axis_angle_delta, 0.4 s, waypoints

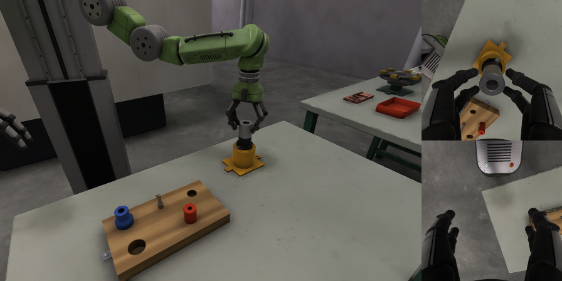R 381 -80 239, 0 0 -100, 0 100 0, 126, tips 18 -74 147, 18 74 147, -18 74 147, -18 -74 147. L 331 577 158, 0 0 -100, 67 74 0, 48, tips 19 32 146, 18 -32 146, -18 -31 146, -18 29 146. Base. Camera 933 268 497, -82 26 -51, 30 95 -1

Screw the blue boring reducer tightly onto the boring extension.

right position: 0.0 0.0 0.0
left position: 0.0 0.0 1.4; rotation: -0.26 0.85 0.46 0.5; gripper: 4.8; thumb: -0.1 0.0 0.0; index: 0.0 0.1 0.0; middle: 0.0 -0.1 0.0; ring: 0.0 0.3 0.0
base: -0.1 0.0 0.0
